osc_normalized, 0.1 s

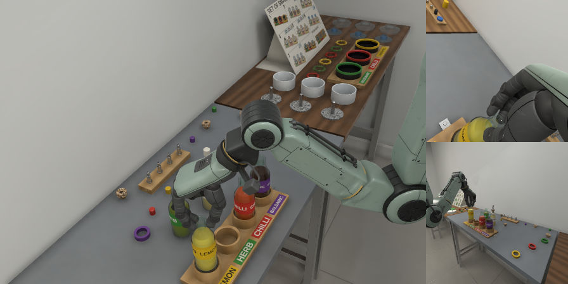R 408 306 182, 0 0 -100, 84 55 0, 16, tips 20 37 149, 31 73 150, 8 72 150, -14 51 68. Base. Camera -27 702 810, 56 -58 -59, -75 -66 -6

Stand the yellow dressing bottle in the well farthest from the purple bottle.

[0.001, 0.002, -0.037, 0.000, 0.000, 0.000, 0.97, 0.000, 0.000, 0.000, 0.000, 0.000, 0.000, 0.000, 0.000, 0.000, 0.000, 0.000, 0.000, 0.000, 0.000, 0.000]
